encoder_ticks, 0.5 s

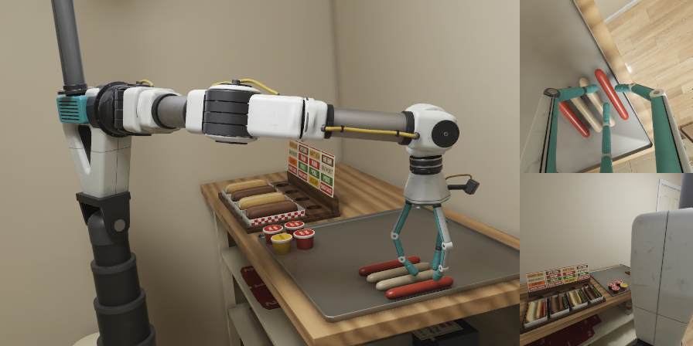R joints 80 101 -93 60 -82 79 -43, 267 -802 45, 0 0 -100, -100 -2 0, 39, tips 0 -26 199, 22 13 199, -22 13 199. Torso joints 387. Base. Camera -625 -1297 504, 67 71 -23, 71 -70 -10
2961,3201,994,2733,1120,2949,1558,39,0,-26,199,22,13,199,-22,13,199,387,0,0,2048

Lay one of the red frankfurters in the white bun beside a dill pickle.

2955,3193,949,2728,1148,2906,1553,39,0,-26,199,22,13,199,-21,12,199,387,0,0,2048
